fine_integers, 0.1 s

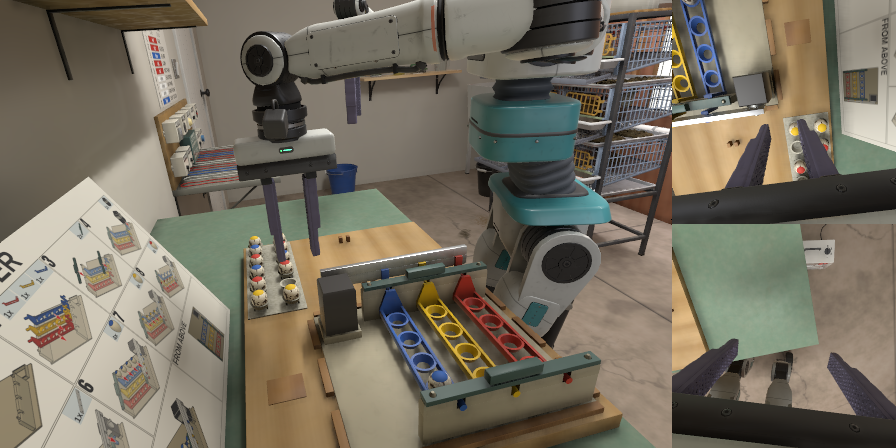R 430 -95 247, 0 0 -100, 0 -100 0, 128. L 468 481 139, -1 0 -100, 94 35 -1, 39. Base. Camera 323 987 396, 15 -91 -39, -99 -13 -7
43027,-9498,24671,31406,-1,14,12800,46767,48084,13909,-17912,-25735,60,3882,0,0,0

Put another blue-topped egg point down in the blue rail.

43023,-9499,24668,31416,-1,0,12800,50855,44674,13909,-17963,-25784,30,3882,-1,4,-1
